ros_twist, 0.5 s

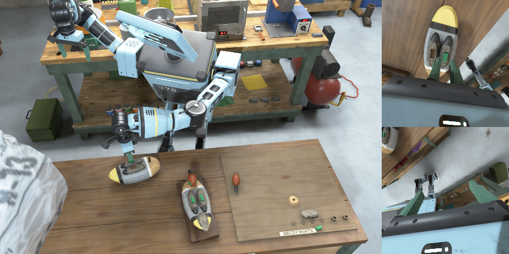R 308 -392 444, 0 0 -100, 0 -100 0, 110. L 550 -86 134, 0 1 -100, -79 -61 0, 21. Base. Camera 1263 416 1221, -65 -19 -74, -27 96 -1

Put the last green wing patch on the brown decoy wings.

right_twist: {linear: {x: 0.000, y: 0.000, z: 0.000}, angular: {x: 0.00, y: 0.00, z: 0.00}}
right_gripper: {position: 0.110}
left_twist: {linear: {x: 0.000, y: 0.000, z: 0.000}, angular: {x: 0.00, y: 0.00, z: 0.00}}
left_gripper: {position: 0.021}
cmd_vel: {linear: {x: 0.010, y: 0.087}, angular: {z: -0.275}}
